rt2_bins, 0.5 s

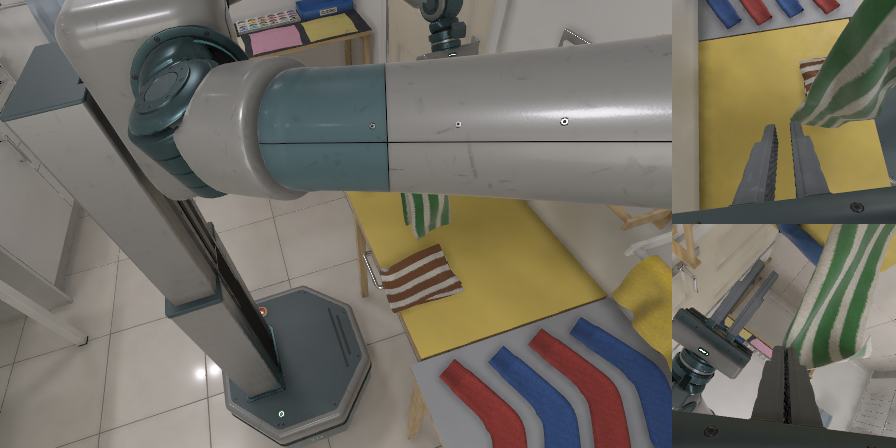R 490 -16 1201, 1 81 -58, -87 -28 -41, 2. L 573 55 1083, -1 -50 -87, -100 1 0, 15. Base. Camera 132 -585 1641, 12 63 -77, 95 -30 -9

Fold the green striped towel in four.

0 128 128 129 130 135 123 254 127 134 137 121 129 128 175 128 128 128
